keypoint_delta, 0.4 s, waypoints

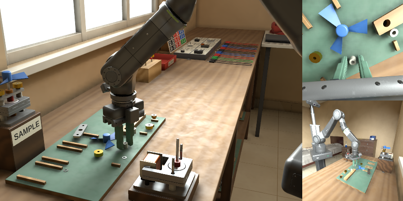R -73 438 833, 0 100 0, 71 0 71, 24. Base. Camera 466, 0 35 94, 100 0 0

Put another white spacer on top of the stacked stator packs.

R500500500517500517483500483 B500500500
